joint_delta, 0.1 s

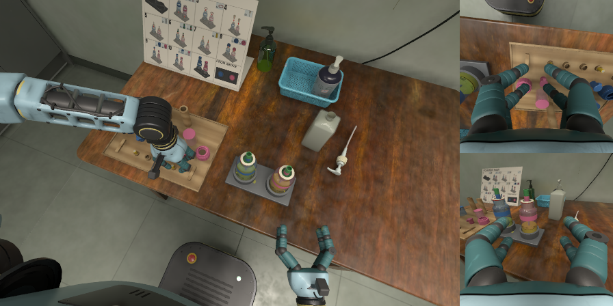R joints -64 11 2 135 -33 20 128, 324 -189 132, 94 33 -7, 33 -94 -1, 81, tips 18 -49 131, 19 49 131, -19 49 131, -19 -49 131. L joints 99 53 -116 122 85 -71 -17, 386 183 113, 0 0 -100, -8 100 0, 23, tips 19 19 131, 19 -19 131, -19 -19 131, -19 20 131. Torso joints 679. Base. Camera 211 -41 711, 39 14 -91, 36 -93 1

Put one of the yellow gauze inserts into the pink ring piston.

R501499500499500500499500t500500500i500500500m500500500r500500500 L478558456508446531419501t500501500i500500500m500501500r500500500 B500500500
